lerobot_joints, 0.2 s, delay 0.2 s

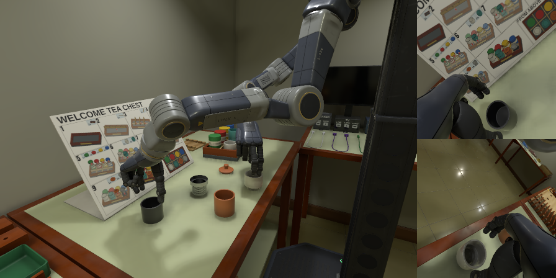R joints -34 50 -70 48 78 -50 -54, 248 285 81, 0 0 -100, -50 87 0, 69, tips 15 5 124, 24 89 126, 6 88 125, -10 40 66, -21 39 60. L joints 67 31 -19 57 43 -70 -66, 429 548 77, 0 0 -100, -99 13 0, 69, tips 15 -4 124, 24 -89 125, 7 -88 125, -10 -40 66, -21 -40 59. Torso joints 745. Base. Camera 47 896 368, 48 -82 -30, -87 -50 -3
{"right_j1.pos": -33.5, "right_j2.pos": 49.9, "right_j3.pos": -70.4, "right_j4.pos": 48.4, "right_j5.pos": 77.7, "right_j6.pos": -50.3, "right_j7.pos": -54.0, "right_grip.pos": 72, "right_thumb_x.pos": 15.2, "right_thumb_y.pos": 4.7, "right_thumb_z.pos": 124.4, "right_index_x.pos": 23.9, "right_index_y.pos": 88.7, "right_index_z.pos": 125.7, "right_middle_x.pos": 6.1, "right_middle_y.pos": 88.4, "right_middle_z.pos": 125.0, "right_ring_x.pos": -9.8, "right_ring_y.pos": 39.9, "right_ring_z.pos": 65.8, "right_little_x.pos": -21.2, "right_little_y.pos": 38.8, "right_little_z.pos": 59.9, "left_j1.pos": 67.4, "left_j2.pos": 31.4, "left_j3.pos": -18.5, "left_j4.pos": 57.3, "left_j5.pos": 43.2, "left_j6.pos": -69.8, "left_j7.pos": -66.1, "left_grip.pos": 72, "left_thumb_x.pos": 14.7, "left_thumb_y.pos": -4.4, "left_thumb_z.pos": 124.5, "left_index_x.pos": 24.1, "left_index_y.pos": -88.9, "left_index_z.pos": 125.5, "left_middle_x.pos": 6.8, "left_middle_y.pos": -88.3, "left_middle_z.pos": 125.5, "left_ring_x.pos": -10.0, "left_ring_y.pos": -40.4, "left_ring_z.pos": 66.0, "left_little_x.pos": -21.1, "left_little_y.pos": -39.5, "left_little_z.pos": 59.3, "t1.pos": 745.4, "forward.pos": 0.0, "left.pos": 0.0, "turn_left.pos": 0.0}

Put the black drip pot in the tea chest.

{"right_j1.pos": -35.5, "right_j2.pos": 48.1, "right_j3.pos": -69.1, "right_j4.pos": 44.2, "right_j5.pos": 78.8, "right_j6.pos": -48.1, "right_j7.pos": -58.0, "right_grip.pos": 65, "right_thumb_x.pos": 15.2, "right_thumb_y.pos": 9.6, "right_thumb_z.pos": 124.4, "right_index_x.pos": 23.9, "right_index_y.pos": 85.7, "right_index_z.pos": 125.7, "right_middle_x.pos": 6.1, "right_middle_y.pos": 84.1, "right_middle_z.pos": 125.0, "right_ring_x.pos": -9.9, "right_ring_y.pos": 40.1, "right_ring_z.pos": 65.1, "right_little_x.pos": -21.2, "right_little_y.pos": 38.8, "right_little_z.pos": 58.9, "left_j1.pos": 67.4, "left_j2.pos": 31.4, "left_j3.pos": -18.5, "left_j4.pos": 57.2, "left_j5.pos": 43.2, "left_j6.pos": -69.8, "left_j7.pos": -66.2, "left_grip.pos": 72, "left_thumb_x.pos": 14.6, "left_thumb_y.pos": -4.4, "left_thumb_z.pos": 124.5, "left_index_x.pos": 24.0, "left_index_y.pos": -89.1, "left_index_z.pos": 125.5, "left_middle_x.pos": 6.8, "left_middle_y.pos": -88.5, "left_middle_z.pos": 125.5, "left_ring_x.pos": -10.0, "left_ring_y.pos": -40.4, "left_ring_z.pos": 66.0, "left_little_x.pos": -20.8, "left_little_y.pos": -39.5, "left_little_z.pos": 59.4, "t1.pos": 745.4, "forward.pos": 0.0, "left.pos": -0.1, "turn_left.pos": 0.0}
